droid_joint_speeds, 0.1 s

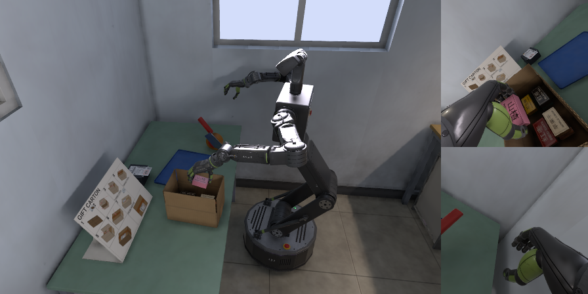R joints 54 76 -48 133 41 -67 60, 476 -285 297, 37 1 -93, 93 0 37, 50, tips 15 14 125, 21 80 126, 4 79 125, -12 80 122, -27 81 110. L joints 65 113 -75 114 87 -36 12, 357 527 235, 10 1 -99, -99 -9 -10, 66, tips 16 -6 125, 21 -87 125, 4 -87 125, -13 -87 122, -27 -84 109. Torso joints 426. Base. Camera -111 1527 1177, 28 -77 -57, -94 -33 -1

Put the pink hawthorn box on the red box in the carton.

[0.00, 0.00, 0.00, 0.00, 0.00, 0.00, 0.00, 0.48, 0.000, 0.000, 0.000, 0.000, 0.000, 0.000, 0.000, 0.000, 0.000, 0.000, 0.000, 0.000, 0.000, 0.000, 0.000, -0.27, -0.35, -0.21, -0.33, -0.05, -0.04, -0.03, 0.47, 0.000, 0.000, 0.000, 0.000, 0.000, 0.000, 0.000, 0.000, 0.000, 0.000, 0.000, 0.000, 0.000, 0.000, 0.000, 0.000, 0.000, 0.000, 0.00]
